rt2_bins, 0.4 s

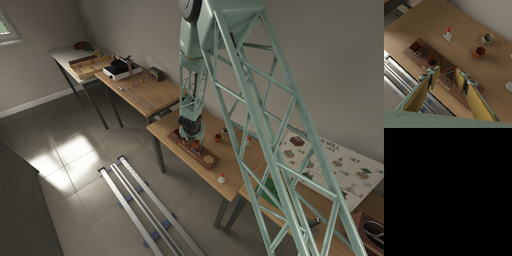R 716 378 116, 43 3 -90, 2 -100 -2, 55. Base. Head 14 45. Camera 59 230 889, 69 18 -70, 25 -97 0

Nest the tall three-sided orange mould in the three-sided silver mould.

0 125 124 120 127 127 124 186 128 128 128 128 128
